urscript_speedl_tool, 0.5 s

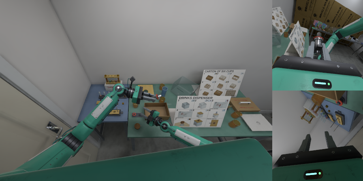R 58 724 394, -69 23 68, -36 71 -60, 44. L 103 486 354, 98 12 -19, -16 -21 -96, 20. Base. Camera 897, 0 76 65, 100 0 0

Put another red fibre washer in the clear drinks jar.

speedl(in_tool([0.033, 0.008, 0.109, -0.08, 0.05, 0.71]), a=5) # right
rq_move(152) # right
speedl(in_tool([0.000, -0.001, 0.000, 0.00, 0.00, 0.00]), a=5) # left
rq_move(255) # left
set_base([0.000, 0.000, 0.000])
